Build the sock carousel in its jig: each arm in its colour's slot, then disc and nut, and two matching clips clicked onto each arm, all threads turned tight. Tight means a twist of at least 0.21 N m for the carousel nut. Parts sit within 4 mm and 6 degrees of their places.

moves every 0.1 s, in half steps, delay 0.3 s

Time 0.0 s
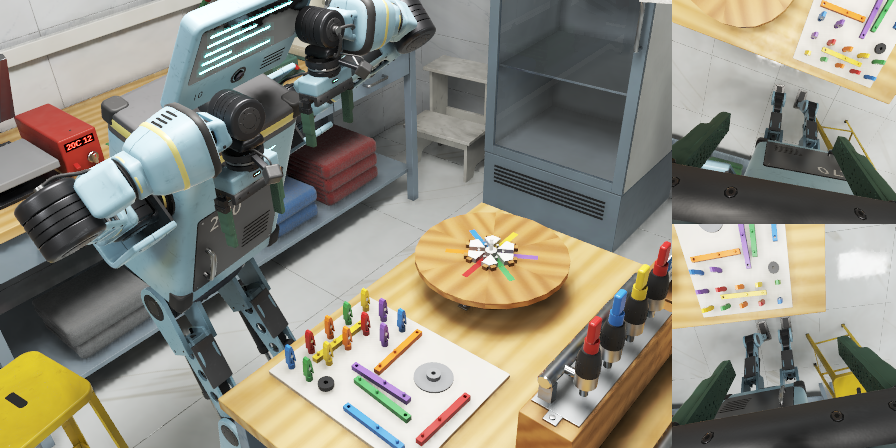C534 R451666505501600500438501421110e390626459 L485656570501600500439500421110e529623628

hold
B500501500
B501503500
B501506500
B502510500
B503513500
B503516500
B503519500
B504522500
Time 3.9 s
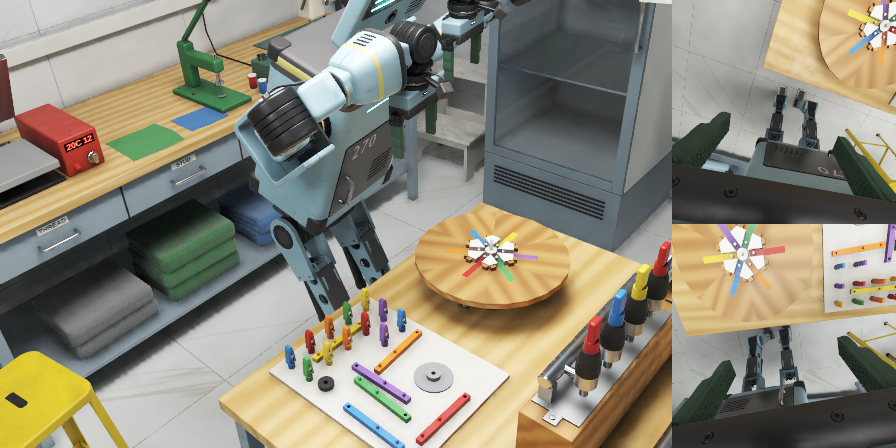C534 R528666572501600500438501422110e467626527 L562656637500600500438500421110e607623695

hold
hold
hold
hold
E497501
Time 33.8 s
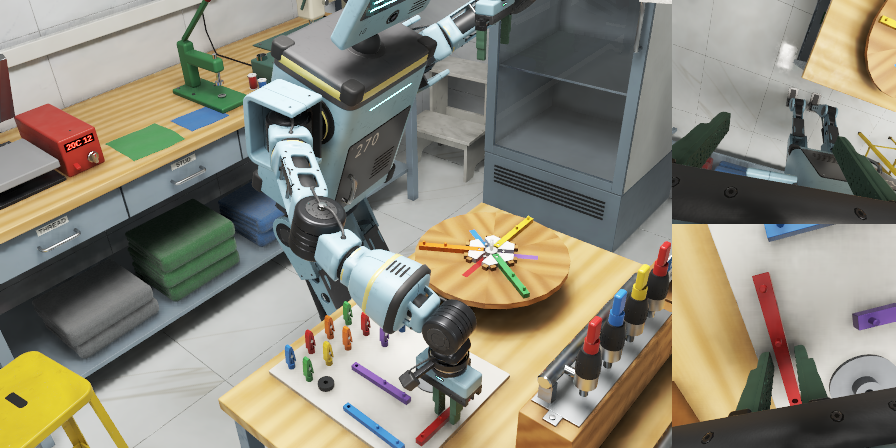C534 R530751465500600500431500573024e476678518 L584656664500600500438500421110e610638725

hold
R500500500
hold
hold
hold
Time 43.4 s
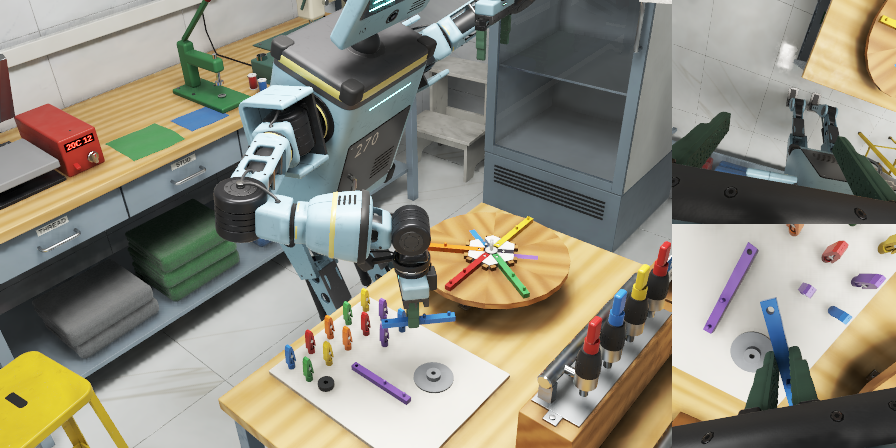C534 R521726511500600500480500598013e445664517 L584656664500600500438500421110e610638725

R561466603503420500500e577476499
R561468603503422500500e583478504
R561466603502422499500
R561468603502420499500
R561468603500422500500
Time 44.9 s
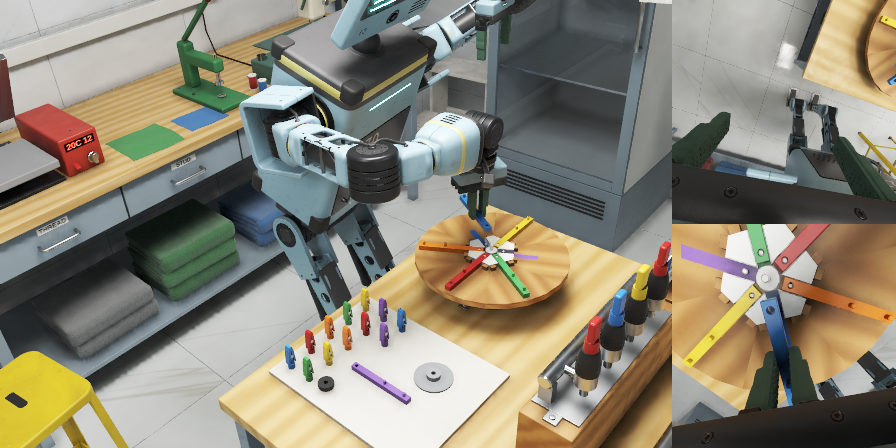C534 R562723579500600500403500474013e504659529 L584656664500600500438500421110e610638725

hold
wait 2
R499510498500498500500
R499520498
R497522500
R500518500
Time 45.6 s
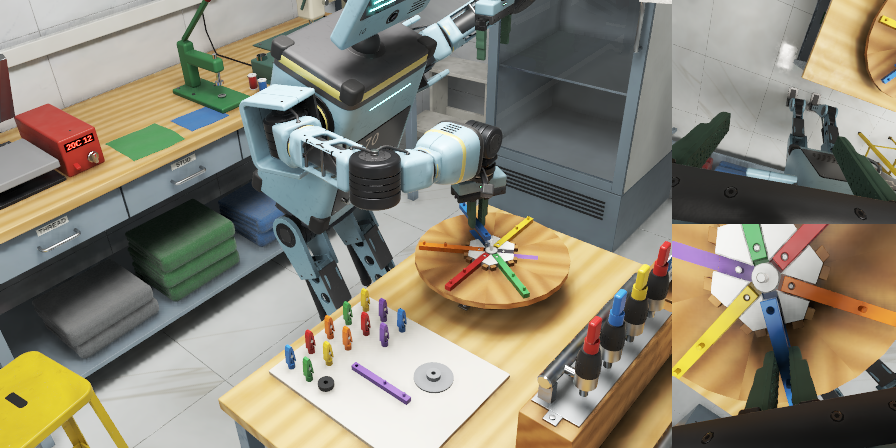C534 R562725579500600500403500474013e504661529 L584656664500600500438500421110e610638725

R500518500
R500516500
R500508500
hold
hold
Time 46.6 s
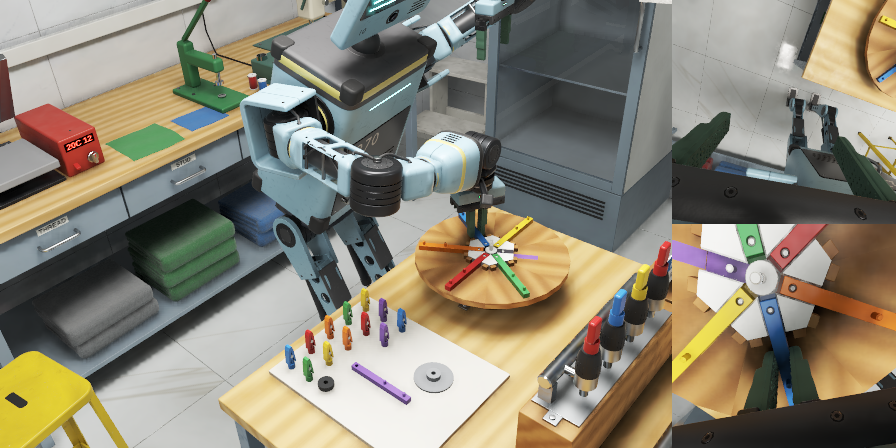C534 R561732579500600500404500474024e505664529 L584656664500600500438500421110e610638725

R500476500
R497452497e493468498
R495432491e486458496
R481438472500498500500e466466485
R459466441500496500500e433484466
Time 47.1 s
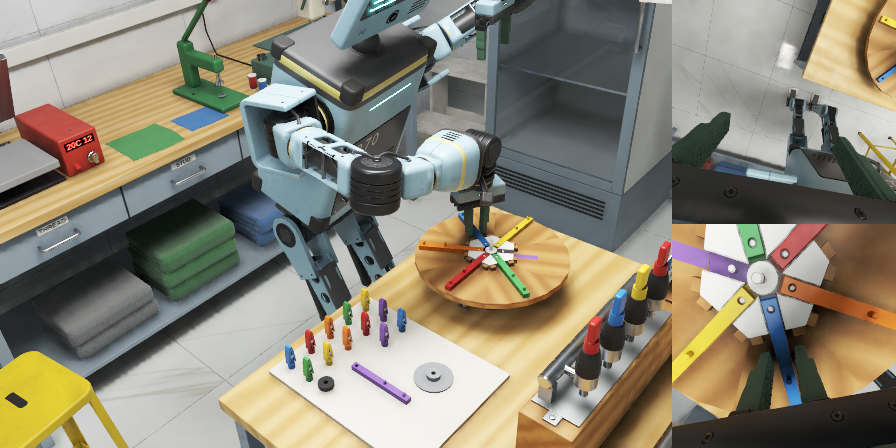C534 R561728579500600500404500474024e504661529 L584656664500600500438500421110e610638725

R440494414500492500500e408502456
R430514399501486502500e391514455
R427524396500482500500e388520463
R427528396500480500500e388522473
R427528396500478500500e389522483
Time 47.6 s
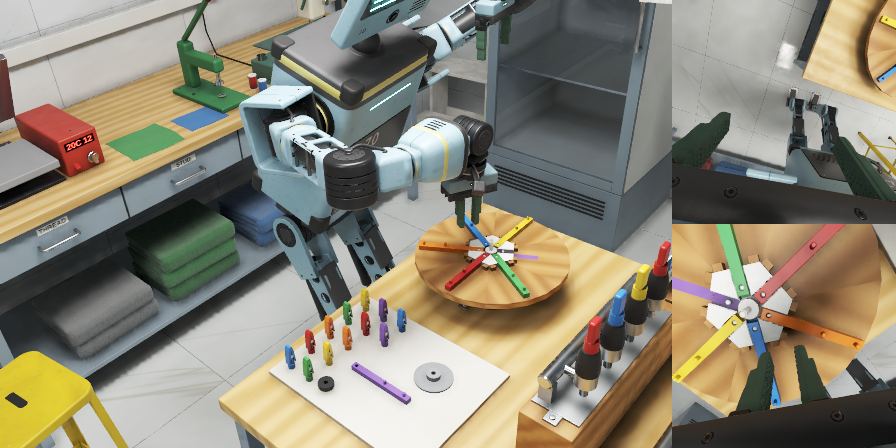C534 R551718564500600500405500469024e484657520 L584656664500600500438500421110e610638725

R427528396498478501500e394520492
R426528397498480501500e401518499
R427528396500480500500e406518505
R427526396500478500500e419518510
R430524396498478501500e427514514
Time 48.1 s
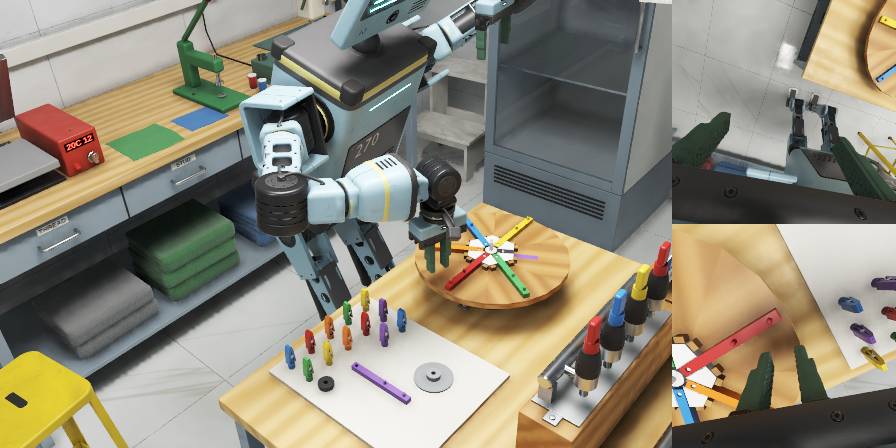C534 R531726535500600500413500451024e454663516 L584656664500600500438500421110e610638725

R427528396498480501500e441512515
R427530396500480500500
R433528402500482500500
R440528414500488500500
R457528439498494501500
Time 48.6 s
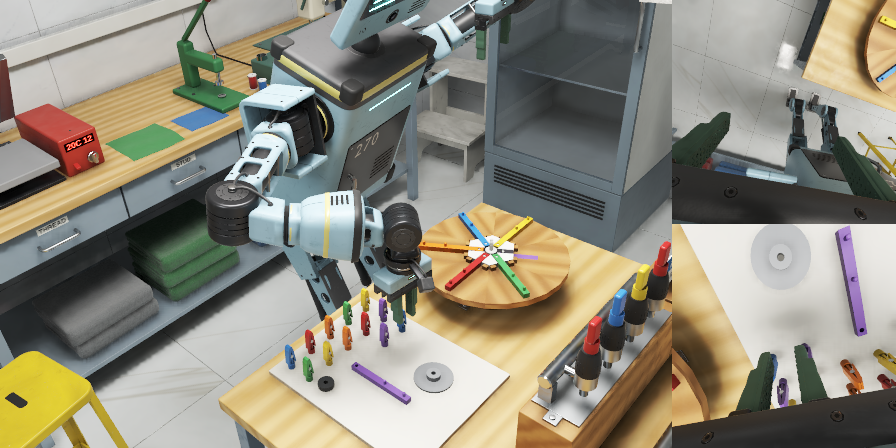C534 R510733506500600500424500435024e434667519 L584656664500600500438500421110e610638725

R477528467
R494520487
hold
hold
hold
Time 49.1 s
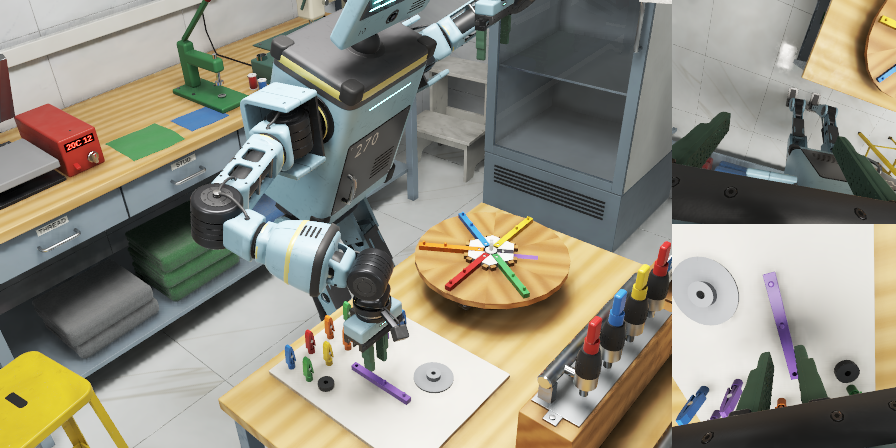C534 R498741489500600500429500430024e430670521 L584656664500600500438500421110e610638725

R500510500
R500524500
R498536501
R500542503
R501534502
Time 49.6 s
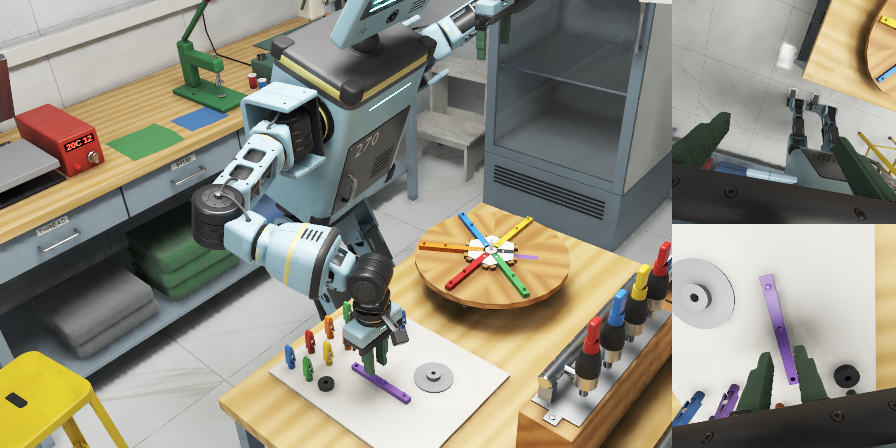C534 R498743489500600500429500430024e431670521 L584656664500600500438500421110e610638725

R500520500
hold
R500502500
R500500500500498500476
hold
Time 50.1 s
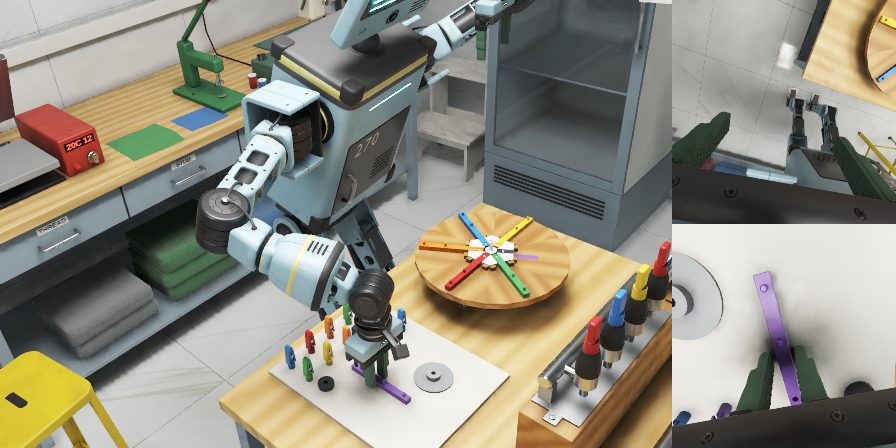C534 R498751489499600500429500430024e432672520 L584656664500600500438500421110e610638725

hold
hold
hold
hold
R500484500
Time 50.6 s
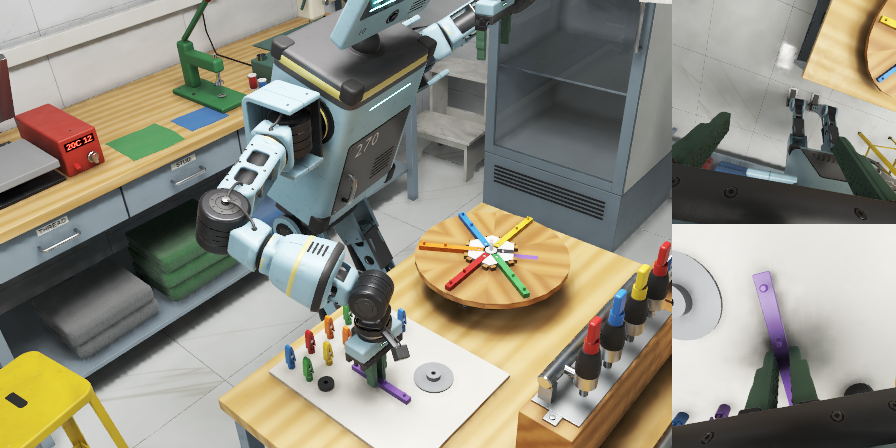C534 R498751489499600500430500429013e432672520 L584656664500600500438500421110e610638725

R501464502
R511444506
R524432519e502478499
R553434539500496500500
R580444560500492500500
R595456571500486500500
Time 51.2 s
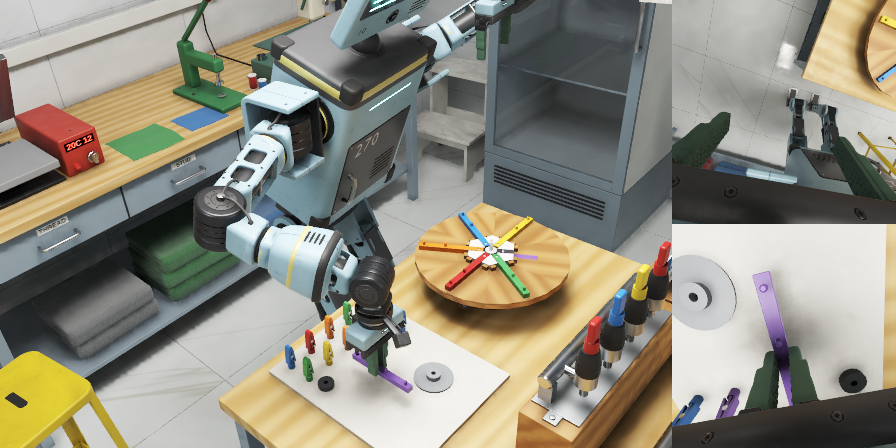C534 R501740491500600500430500429013e432669520 L584656664500600500438500421110e610638725

R597462574502482499500
R597464574502480499500e584480487
R599464573500480500500e593478490
R599464573500480500500e598478496
R599466576500480500500e599478504
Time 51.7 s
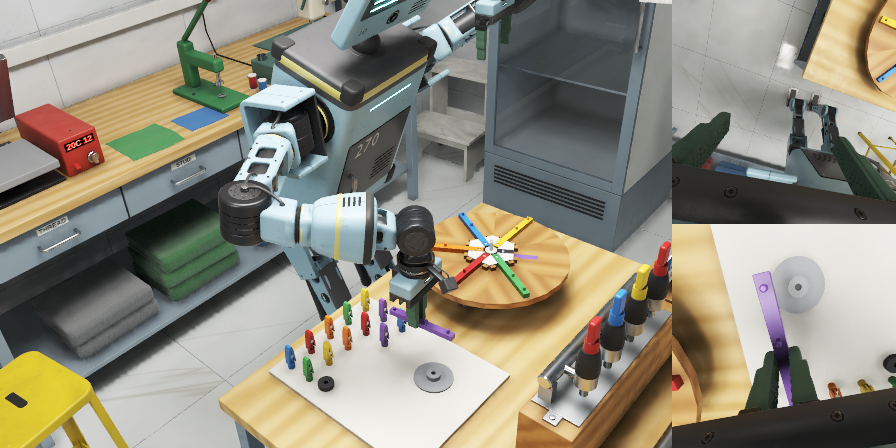C534 R525727510500600500440500420013e449665516 L584656664500600500438500421110e610638725

R600460575502480499500
R597466574502480499500
R597466574500480500500
R599464573500482500500
R600464575500482500500
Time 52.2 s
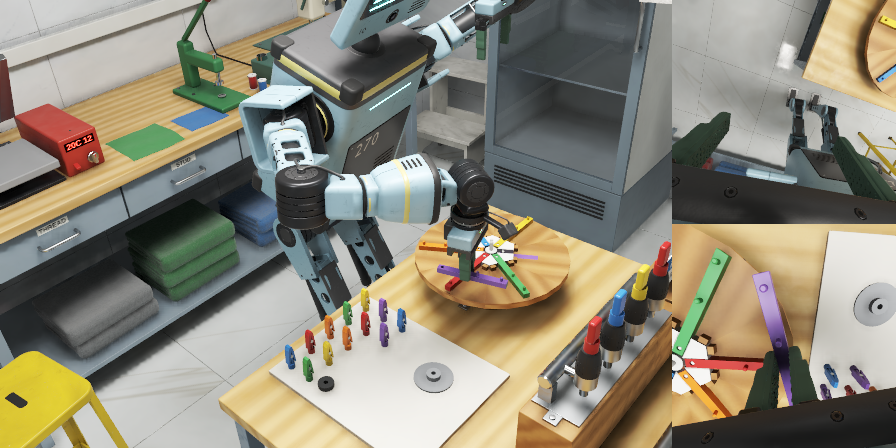C534 R553717530500600500456500410013e477659518 L584656664500600500438500421110e610638725

R596470573499482498500e597480550
R588488567500484497500e589488553
R573514556502490499500
R547550536
R520576514
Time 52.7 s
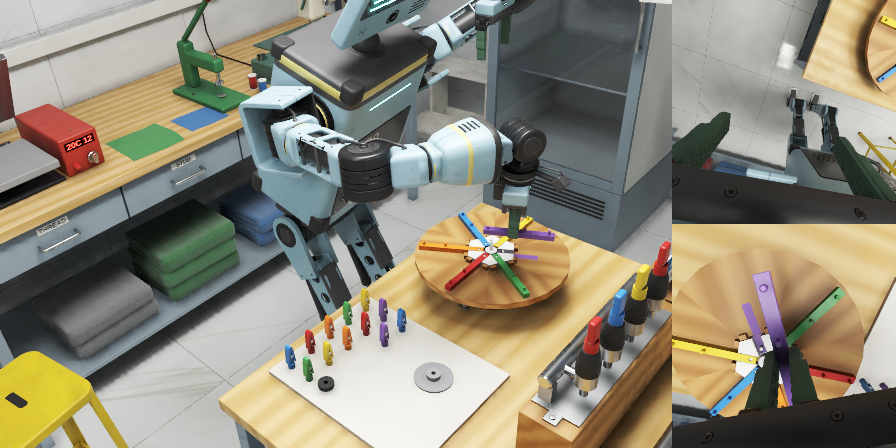C534 R579709550500600500472500404013e505655530 L584656664500600500438500421110e610638725

R504568502499500498500
R498546501
R498522501
hold
hold
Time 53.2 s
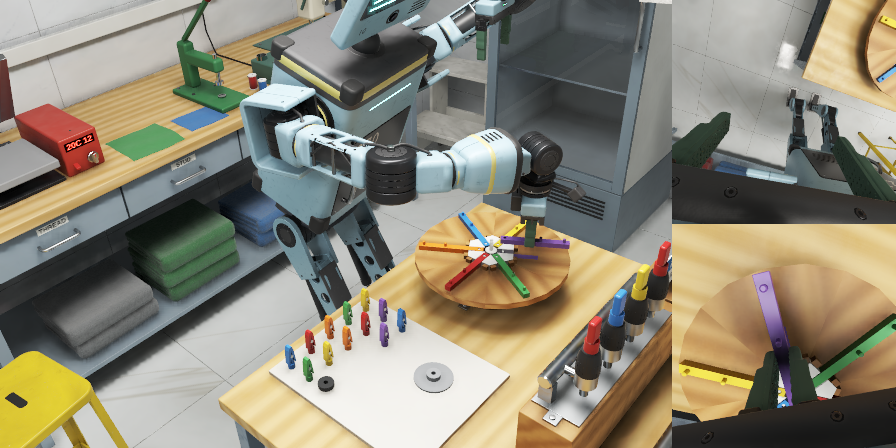C534 R586724555500600500474500403013e512663535 L584656664500600500438500421110e610638725

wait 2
R500510500500498500500
R497518500
R497522500
R500518500
R500516500
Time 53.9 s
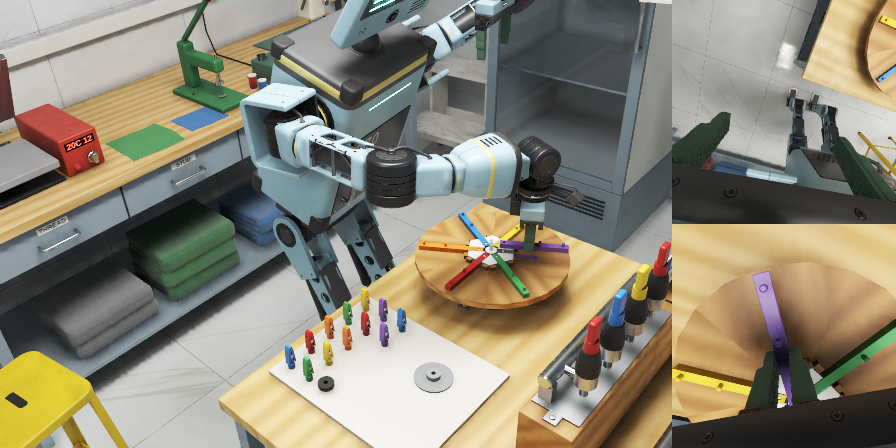C534 R585727555500600500475500403013e512664534 L584656664500600500438500421110e610638725

R500514500
R500510500
hold
hold
R500502500500500500511
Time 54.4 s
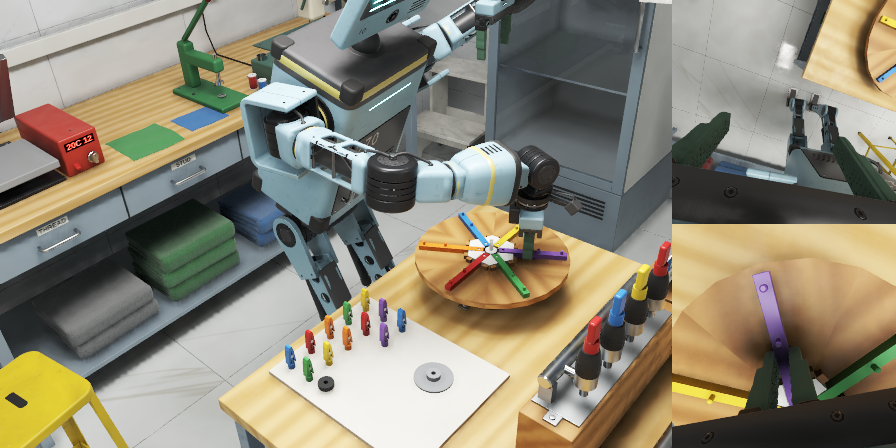C534 R585731555500600500475500403013e512666534 L584656664500600500438500421110e610638725

hold
hold
hold
R500490500
R500476500
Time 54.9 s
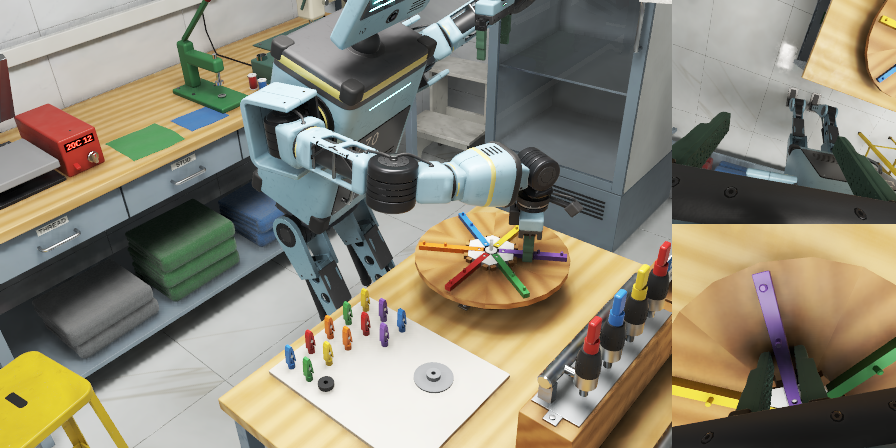C534 R585731555500600500475500403024e512667534 L584656664500600500438500421110e610638725

R497460497
R492446491
R475452471500506500516
R450476443500520500500e446480462
R430500420500542500500e427490453
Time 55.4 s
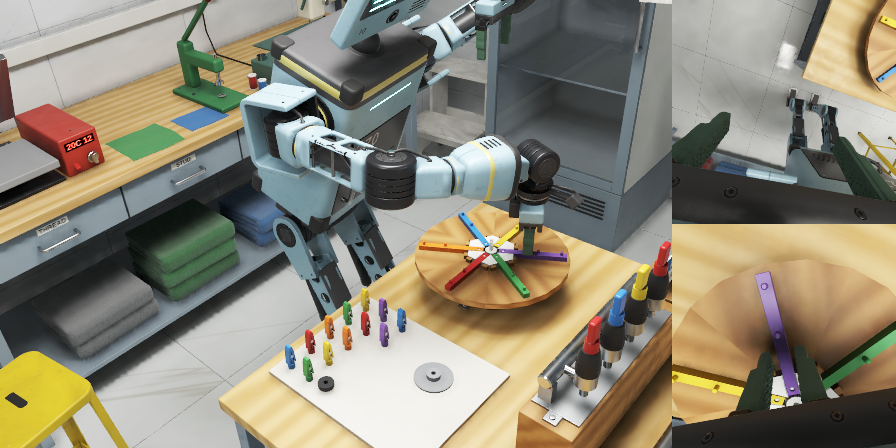C534 R585723554500600500475500403024e511663534 L584656664500600500438500421110e610638725

R422512411500566500500
R418520410500582500500
R417524411501588502500
R418522410500588500500
R420522408500588500500e416504478
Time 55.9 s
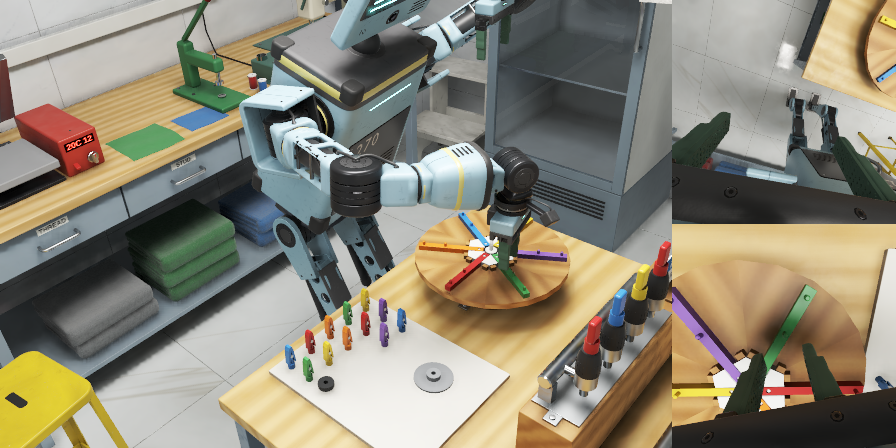C534 R566723534500600500433500426040e490661522 L584656664500600500438500421110e610638725

R419522411498588501500
R418522410498588501500
R418524410500586500500
R421526410500580500500
R430528420498564501500
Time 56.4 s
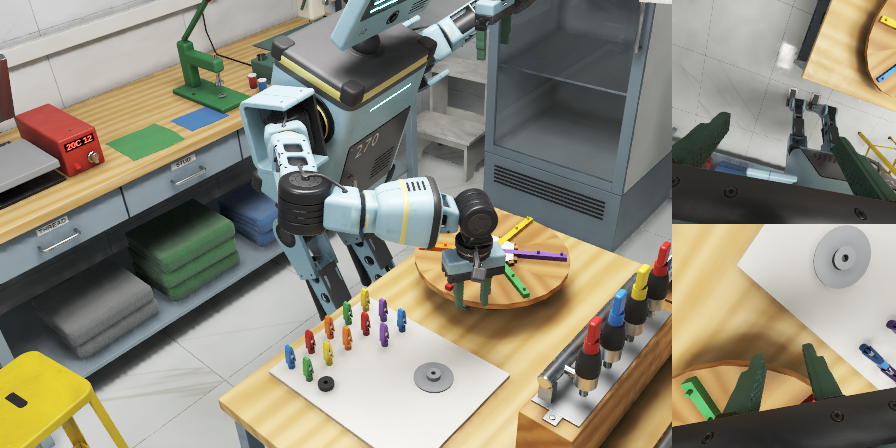C534 R543729509500600500400500501040e467663516 L584656664500600500438500421110e610638725

R444534440498536501500
R464538462500514500500
R485536483500504500500e497506500
R497526497
R503510500
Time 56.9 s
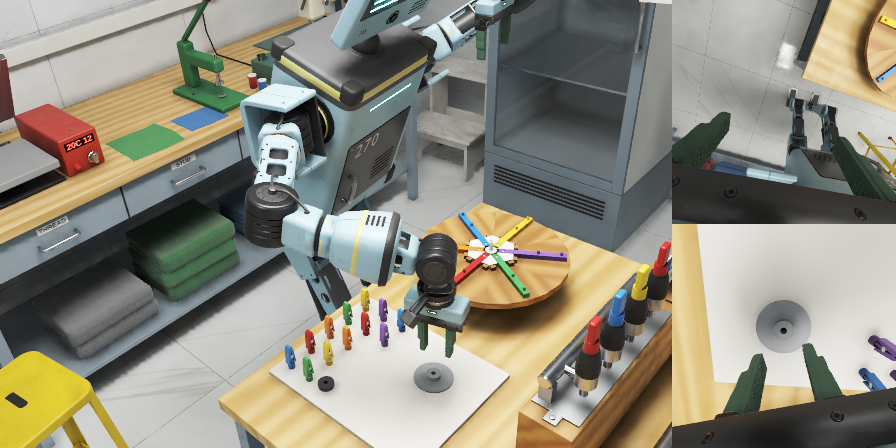C534 R526738490500600500412500547040e455668516 L584656664500600500438500421110e610638725

hold
hold
hold
R500510500
R501522502
R500534500
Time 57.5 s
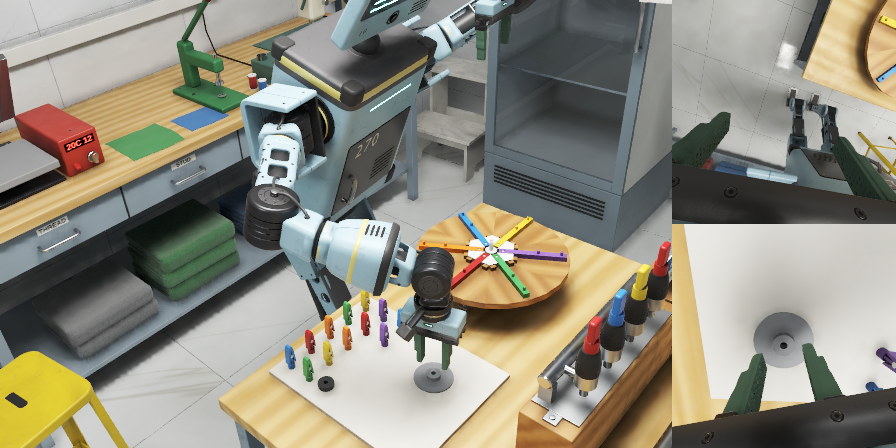C534 R526741490500600500412500548040e456668516 L584656664500600500438500421110e610638725

R500538500
R500530500
R500518500
R500508500
hold
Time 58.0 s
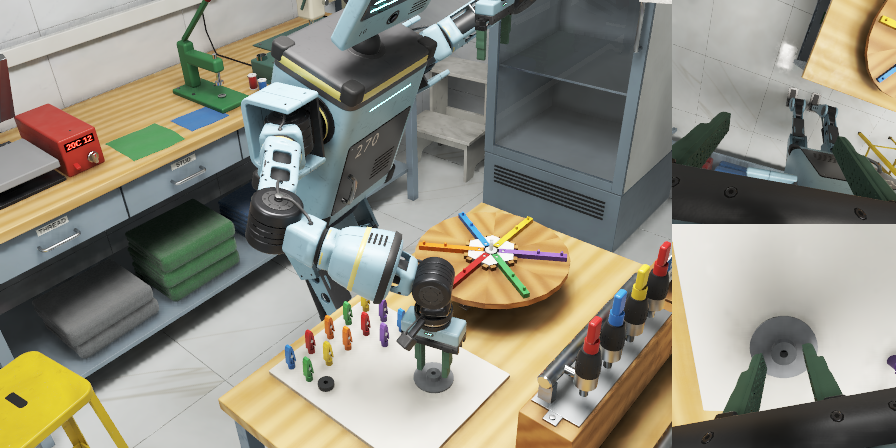C534 R526748490500600500412500547040e457671516 L584656664500600500438500421110e610638725

hold
R500500500500500500460
hold
hold
hold
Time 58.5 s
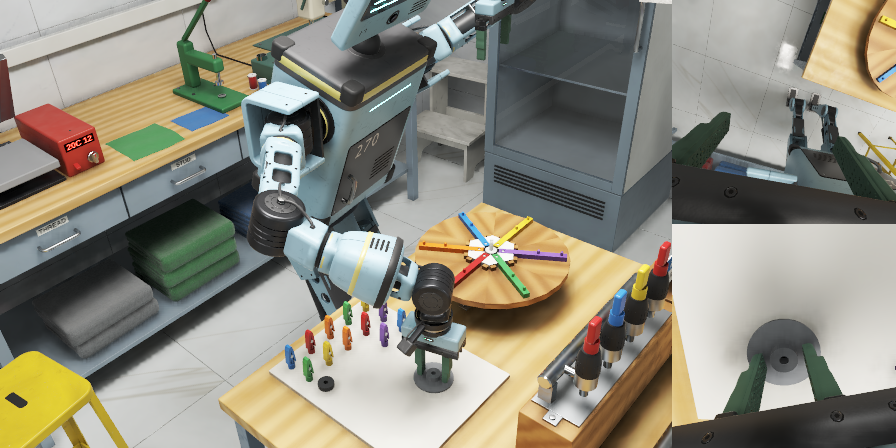C534 R526750490500600500412500547034e458672516 L584656664500600500438500421110e610638725

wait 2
R500484500
R501462502
R509432513
R518414532
R534416560e508464501
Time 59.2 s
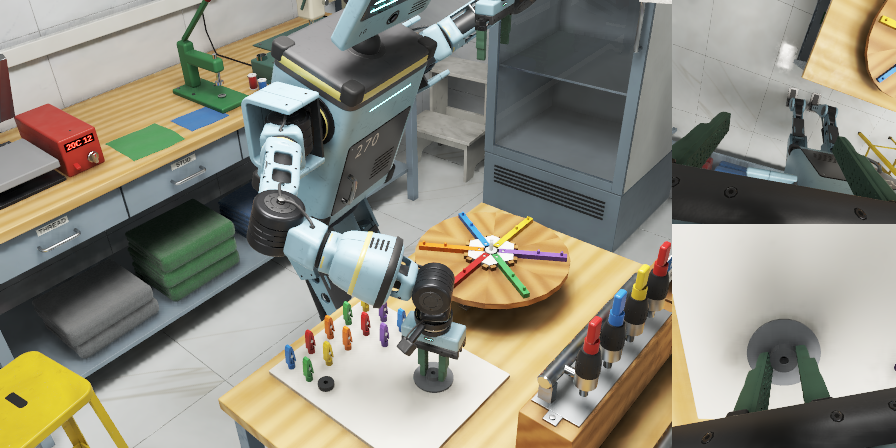C534 R526748490500600500412500547027e457671516 L584656664500600500438500421110e610638725

R548432585e523466501
R557450599501502502500e541476501
R561460606e551478503
R561464606500502500500
R561462606
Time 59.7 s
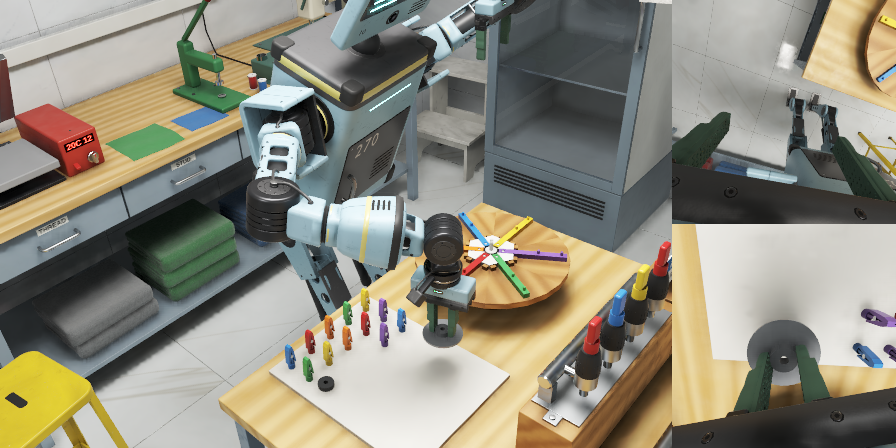C534 R535727505500600500412500548027e461662516 L584656664500600500438500421110e610638725

R560466607500502500500
R558466603e574476518
R556472597502502499500e572476522
R548480585e565484523
R533494559e547494517
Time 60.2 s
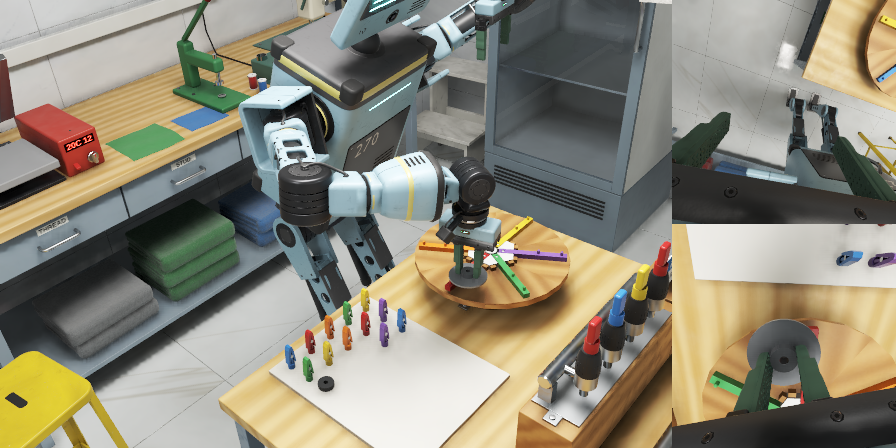C534 R552717535500600499413500549027e479656519 L584656664500600500438500421110e610638725

R516512531
R506512510
hold
hold
hold
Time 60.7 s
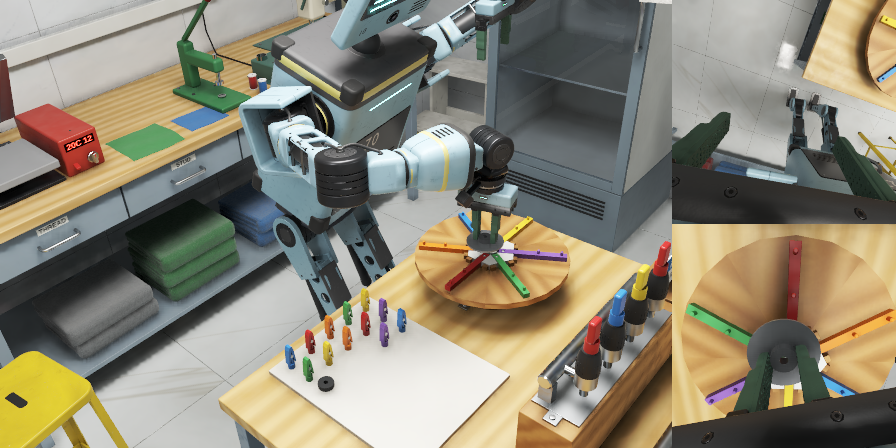C534 R561716551500600500414500550027e490655523 L584656664500600500438500421110e610638725

R506500510
R515502524
R523508538
R525512544
R518520532
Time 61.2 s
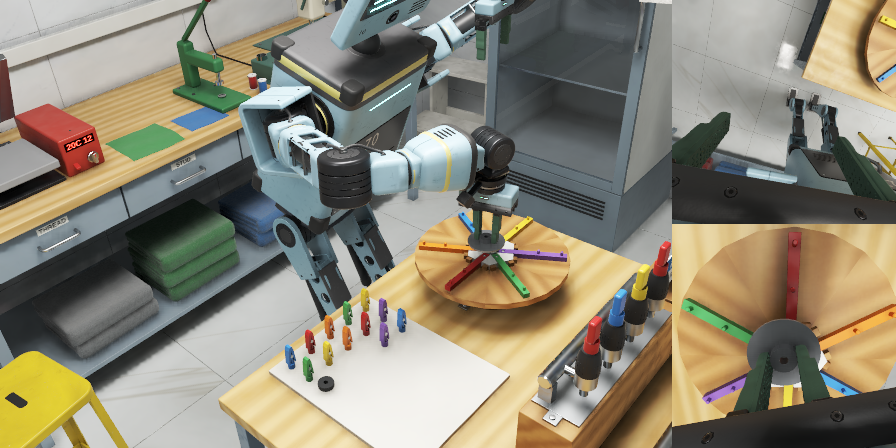C534 R563716554500600500413500550027e492655523 L584656664500600500438500421110e610638725

R506526513
R500526500
R499522498
R500522500
R500522500
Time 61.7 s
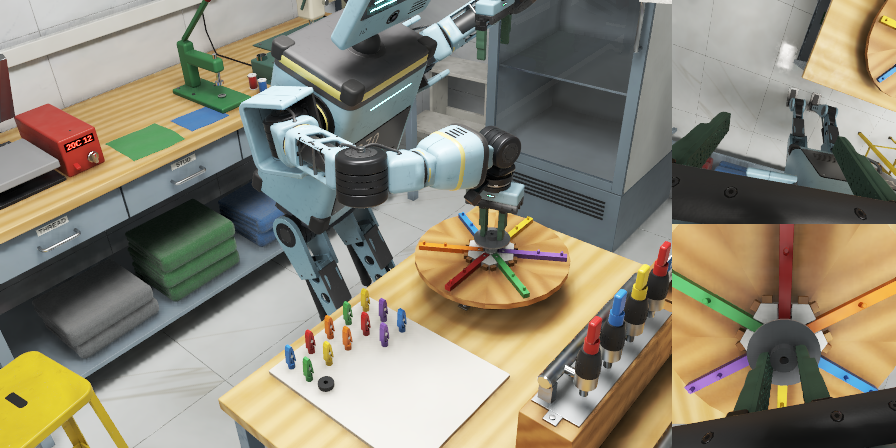C534 R567721560500600500413500550027e498658526 L584656664500600500438500421110e610638725

R500520500
R500516500
R500510500
hold
hold
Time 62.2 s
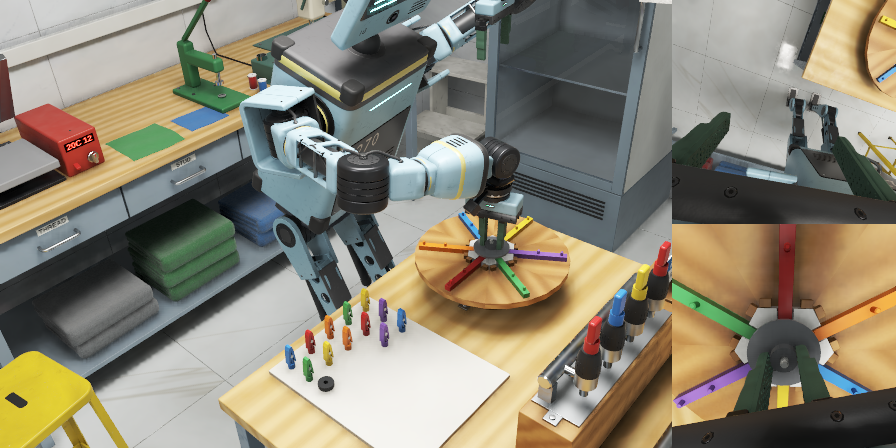C534 R567727560500600500413500550027e499661526 L584656664500600500438500421110e610638725

R500500500500500500511
hold
hold
hold
R500498500
R500484500
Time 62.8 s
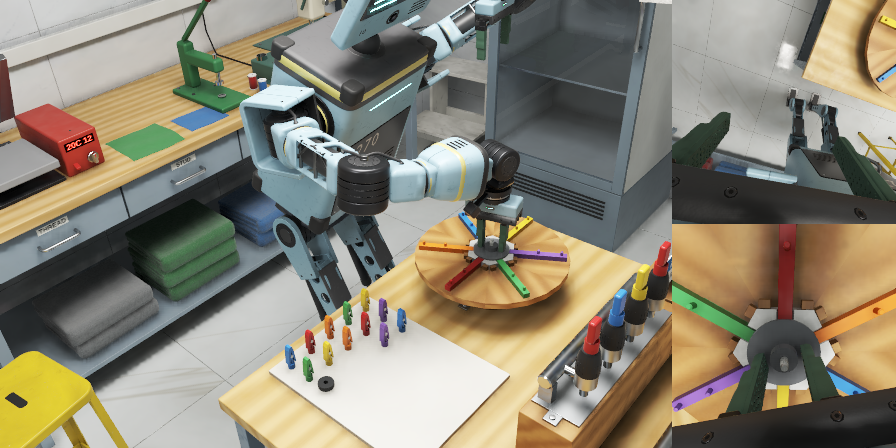C534 R567727560500600500413500550038e499661526 L584656664500600500438500421110e610638725

R499470498e500478503
R488464492
R472464480500500500507
R446480457500496500500
R422498438500490500500
R407510427501482502500
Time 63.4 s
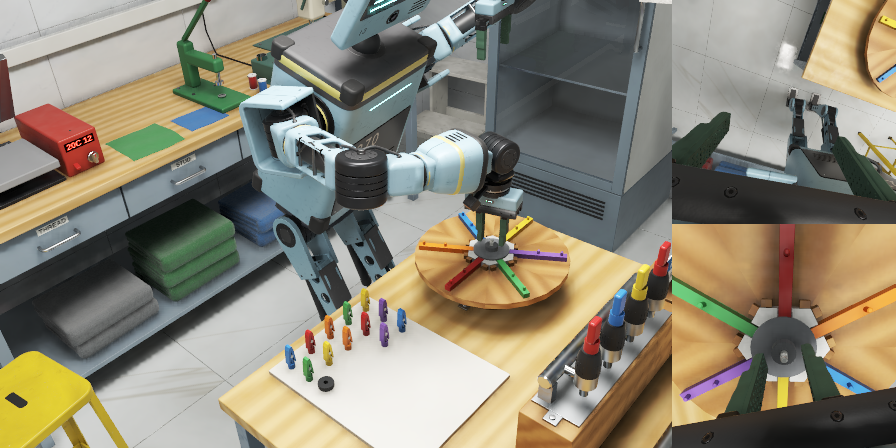C534 R565721559500600500413500550038e495656524 L584656664500600500438500421110e610638725

R404514424501476502500e388508473
R406518426500474500500
R404518427498474501500
R403516426498474501500
R404516424500474500500
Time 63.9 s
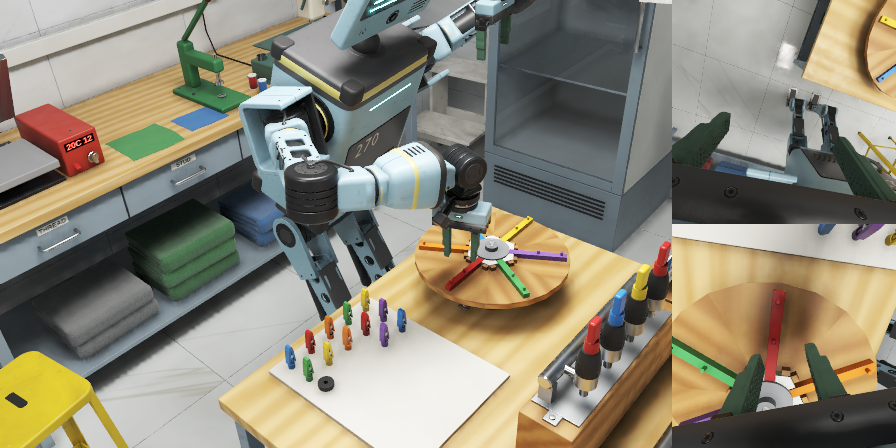C534 R542722541501600500407500537045e466659516 L584656664500600500438500421110e610638725

R404518424501474502500
R404518427501474502500
R406516426500474500500
R404516424498474501500
R404516424498474501500
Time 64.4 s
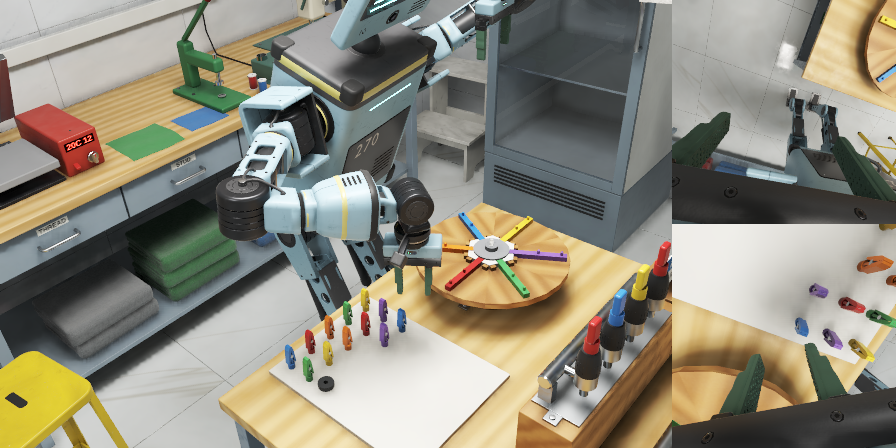C534 R515727520500600501401500512045e436665519 L584656664500600500438500421110e610638725

R406516426500474500500
R406520426500476500500
R410522430498480501500
R426528440498486501500
R447534458
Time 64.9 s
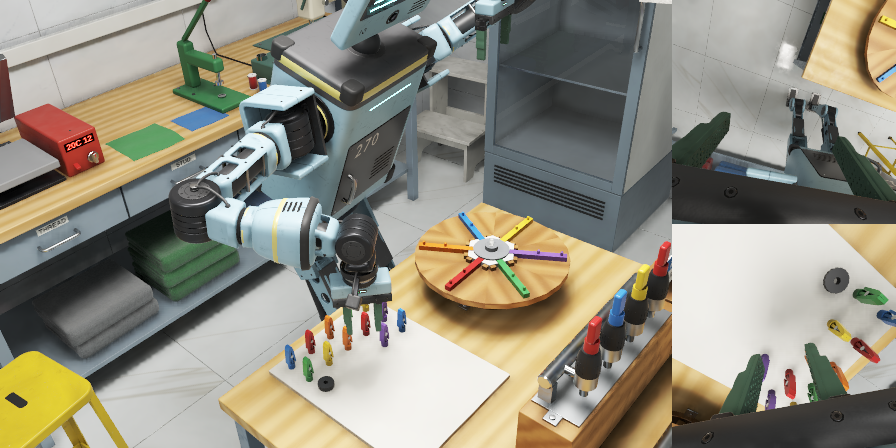C534 R489731500500600501401500488045e416669528 L584656664500600500438500421110e610638725

R473536478500498500500
R493532492
R501520502
R501506502
hold
